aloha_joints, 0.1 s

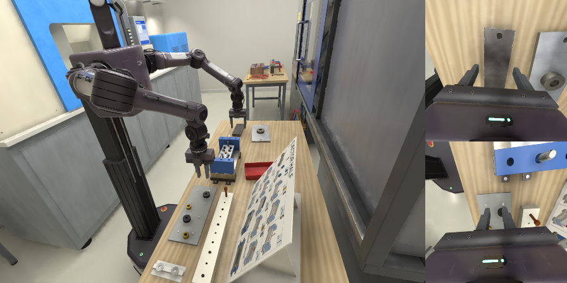R joints 95 41 -123 106 -60 -5 67, 427 -188 92, 0 -1 -100, 100 -7 0, 26. L joints 86 46 -125 65 -53 12 18, 531 400 37, 0 0 -100, 99 -12 0, 78. Torso joints 860. Base. Camera 644 -829 624, -21 85 -49, 98 18 -10
[1.497, 0.801, -2.182, 1.139, -0.932, 0.213, 0.306, 0.71, 1.655, 0.711, -2.147, 1.856, -1.054, -0.084, 1.173, 0.24, 0.860, 0.000, 0.000, 0.000]

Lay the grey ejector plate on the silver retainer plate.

[1.460, 0.784, -2.179, 1.108, -0.906, 0.213, 0.304, 0.71, 1.655, 0.711, -2.147, 1.857, -1.054, -0.085, 1.173, 0.24, 0.860, 0.000, 0.000, 0.000]
